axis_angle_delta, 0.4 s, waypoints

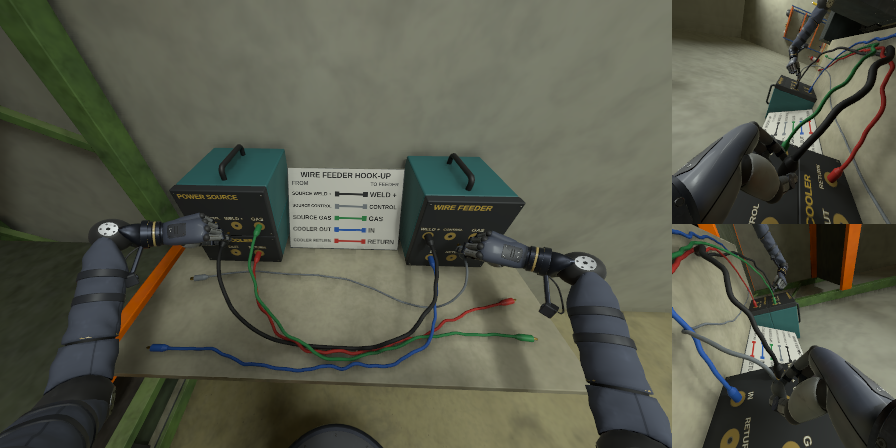R 549 -357 158, 70 29 -66, 3 90 43, 6, tips 19 31 125, 17 59 125, 7 45 63, -10 43 56, -22 42 51. L 571 317 181, 55 -37 -75, 4 91 -42, 9, tips 16 -29 124, 16 -61 125, 6 -45 62, -10 -43 56, -22 -41 51. Base. Head 0 42. Camera 134 0 636, 74 0 -67, 0 -100 0

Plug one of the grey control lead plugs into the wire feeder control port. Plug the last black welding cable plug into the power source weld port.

right position: 0.5 0.1 0.0; rotation: 0.00 0.01 1.00 1.0; gripper: 0.0; thumb: 0.0 2.0 -0.7; index: 0.2 -1.8 -0.7; middle: 0.0 -0.1 0.1; ring: 0.0 0.0 0.0; little: 0.0 0.0 0.0
left position: 0.5 -0.2 0.0; rotation: 0.02 1.00 0.02 1.3; gripper: 0.0; thumb: 0.4 -3.0 -1.2; index: 0.6 2.8 -1.3; middle: 0.0 0.0 0.0; ring: 0.0 0.0 0.0; little: 0.0 0.0 0.0
base: 0.0 0.0 0.0
